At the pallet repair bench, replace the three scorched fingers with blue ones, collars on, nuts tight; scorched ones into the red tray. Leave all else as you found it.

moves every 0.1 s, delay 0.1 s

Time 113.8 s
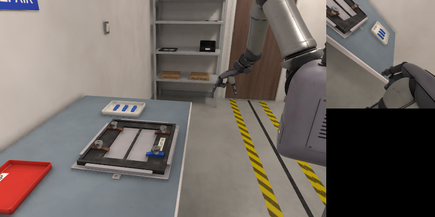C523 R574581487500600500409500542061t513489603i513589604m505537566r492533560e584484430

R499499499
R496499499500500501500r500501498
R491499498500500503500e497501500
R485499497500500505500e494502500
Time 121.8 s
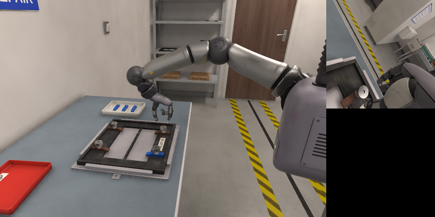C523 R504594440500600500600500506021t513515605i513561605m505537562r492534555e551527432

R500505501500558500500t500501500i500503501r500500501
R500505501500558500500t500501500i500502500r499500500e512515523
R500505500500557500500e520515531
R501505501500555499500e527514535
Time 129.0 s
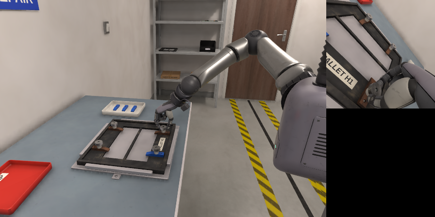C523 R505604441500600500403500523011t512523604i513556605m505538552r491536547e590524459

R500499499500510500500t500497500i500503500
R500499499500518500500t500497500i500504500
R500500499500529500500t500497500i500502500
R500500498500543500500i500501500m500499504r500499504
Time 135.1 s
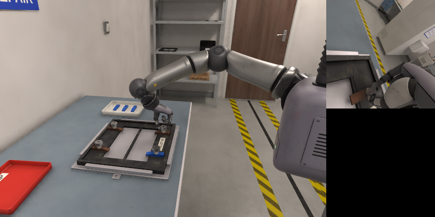C523 R504604441500600500589500545010t513524604i513556605m506538553r491536547e552535437

R501499500500427500500
R500499500500427500500
R500499499500427500500
R500499499500427500500
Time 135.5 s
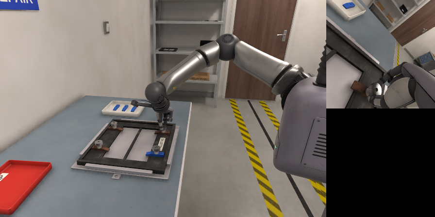C523 R504603441500600500529500596010t513524604i513555605m506538553r491536547e559526441

R500499499500427500500
R500499499500427500500
R500499499500426500500
R500499499500426500500
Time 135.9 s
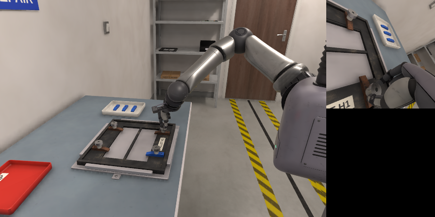C523 R505603441501600500452501588010t513524604i513555605m506538553r491536547e572521450

R500499499500429501500
R500499499500443501500e536508517
R500498499500460501500
R499499499500478501500
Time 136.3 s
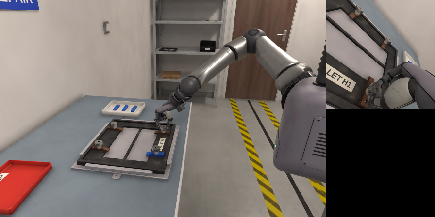C523 R505603441501600500408501539010t513524604i513556605m506538553r491536547e587522457

hold
hold
hold
hold
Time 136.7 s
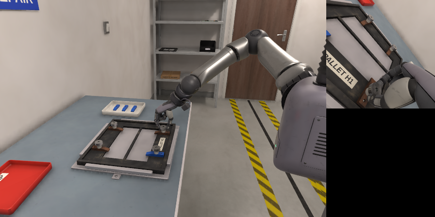C523 R505603441500600500402500520010t513524604i513555605m506538553r491536547e590523459

hold
R500499499500502500500t500508498i501493498
R500499499500504500500t500501500i500499500
R500499499500508500500t500499500i500501500
R500499499501513500500t500497500i500502500
R500500499500524500500t500497500i500504500
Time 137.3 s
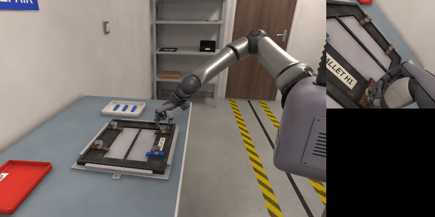C523 R505603441500600500403500524012t513522605i513557605m506538553r491536547e590523458

R500500499500536500500t500497500
R500500498500550500500t500496500m500500501r500499501
R499499499501561500500m500499505r500499504
R499498499501569500500r500499504e451497474
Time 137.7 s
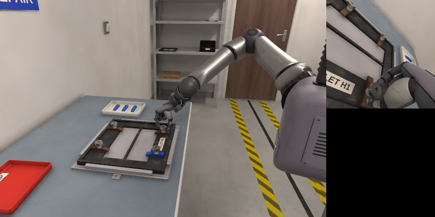C523 R505604441501600499416501555018t513519605i512561605m506538553r491536548e584522456

R500499499501572500500m500500505r500499505
R501499498501573500500i500501501m500500505r500499504
R501499498501573500500r500499503
R501499498501573500500m500499503r500500502
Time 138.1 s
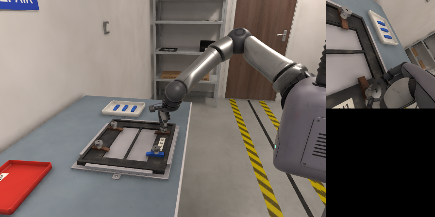C523 R504603442500600499478501597020t513517605i512561605m506537559r491534553e569522448

R500499498501573500500
R500499498501572500500
R501499497500572500500
R501499498500572500500
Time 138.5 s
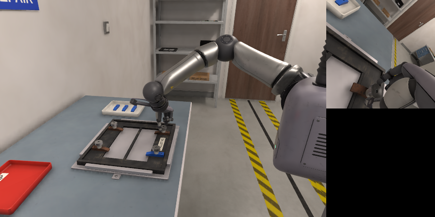C523 R504603442499600500546501589020t513517605i512562606m506536562r491534555e557527440

R501499498500573500500
R500499499500573499500
R500499499500573499500
R500499499500573500500
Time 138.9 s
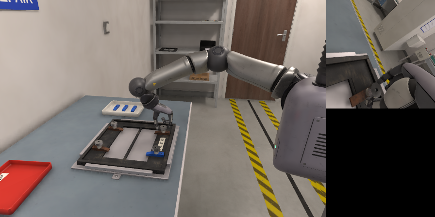C523 R504603441499600500598501519020t513517605i512562606m506536562r491534555e551536437

R501499499500573500500
R501499500500573500500
R501499500500573500500
R501499500500573500500e541500540
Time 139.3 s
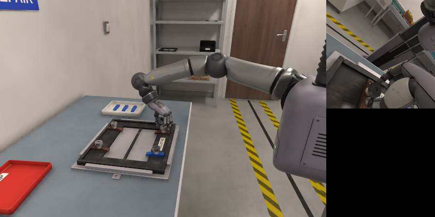C523 R504604441499600500582501443020t513517605i512562606m506536562r491534555e554541441

R501498499500573500500e553500543
R501498498499573500500
R500497498499573500500
R500497498499573500500
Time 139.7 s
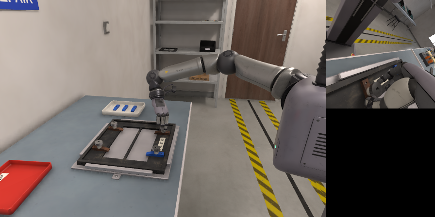C523 R504604442500600501516501401020t513517605i512562606m506536562r491534555e568541454

R500498498499570500500
R500498498499557501500
R500498498499540501500
R500498498499522501500
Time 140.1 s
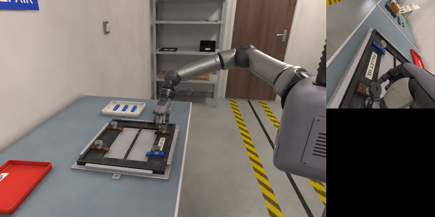C523 R504604442501600501444502417020t513517605i512562606m506536562r491534555e585536461

hold
hold
R500500499500501500500
hold
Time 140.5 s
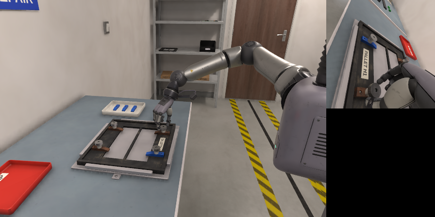C523 R504603441500600500429500430020t513517605i512562606m506536562r491534555e588534462

hold
R500499499500499500500t500506500i500492500
R500499499500497500500
R500499499500496500500i501492500
R500500499500495500500t500505500i501494500
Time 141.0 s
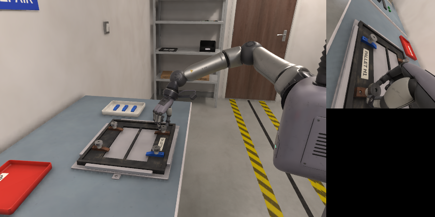C523 R504603441500600500430500429012t513521605i512556606m506536562r491534555e588534462

R500500499500493500500t500504499i501493498
R501499499500489500500t501510497i502487496m500500498r500500498
R501500499500480500500t501516495i503481493m500500497
R501499499500469500500t501517494i503481493r500500498
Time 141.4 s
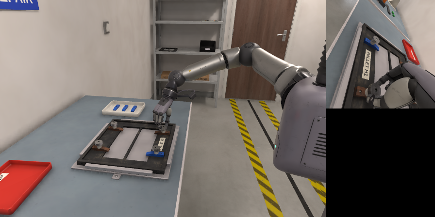C523 R504603441500600500436500423010t513522604i513554606m506536561r491534554e587535462

R501499499501453500500t501516495m500500497r500500498
R500499499501440500500m500500497r500500498
R500499499500432500500r500500498
R500499499499428500500m500500497r500500498
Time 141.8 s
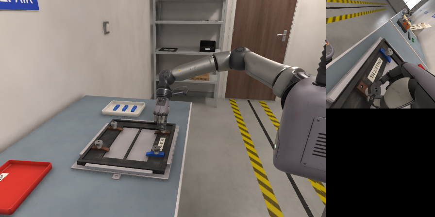C523 R504603441500600501482501402009t514523604i513554606m506536557r491534552e578539459

R501499499499426500500
R501499499500426500500m500500497r500501498
R500499499500426500500
R500499499500426499500
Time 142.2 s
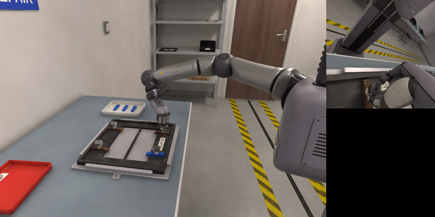C523 R504603441499600500558501419009t514523604i513554606m506537554r491535549e561543449

R500499499500426499500m500501499r500501498
R500499499501426499500e483482477
R500499500501426500500e492470483
R500498500501425500500
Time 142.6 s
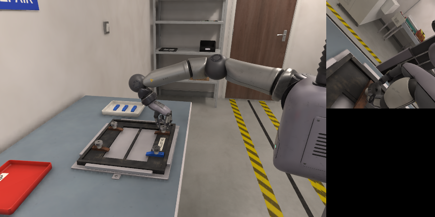C523 R505603441500600500599500486010t514523604i513554606m506537553r491536547e552543440

R500499500500425500500
R499499500500425500500
R499499500500425500500
R499499499500425500500
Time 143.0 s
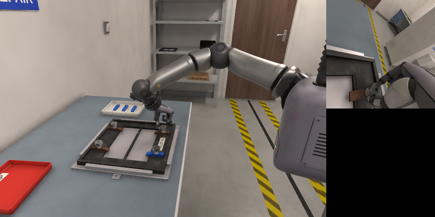C523 R505603441500600500578500562010t513523604i513554606m506537553r491536547e553532438

R500499499500425500500
R500499498500426500500
R500499498499426500500
R500499498499426500500
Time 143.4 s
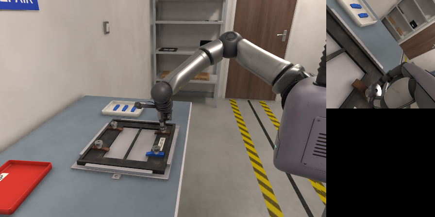C523 R504603442500600500509500600010t512522604i513554606m506537553r491536547e562524443

R500499498499425500500
R500499497500425501500
R500499497500425501500
R501499497500429501500
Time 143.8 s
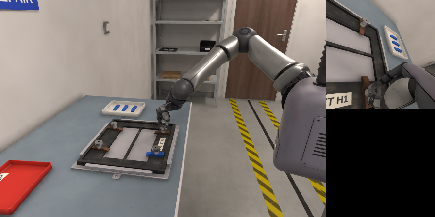C523 R504603442501600499433501575011t513522604i513553606m506537553r491536547e577521452

R501499498500443501500
R501498498501460501500
R500498498501477501500
hold
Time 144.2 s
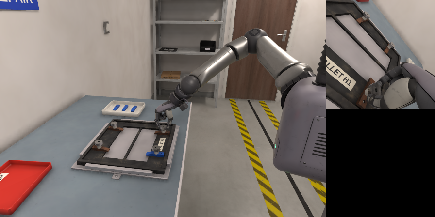C523 R504603442500600500403500523010t513522604i513554606m506537553r491536547e589522458

hold
hold
hold
hold
R501499499500502500500t500509498i501491497
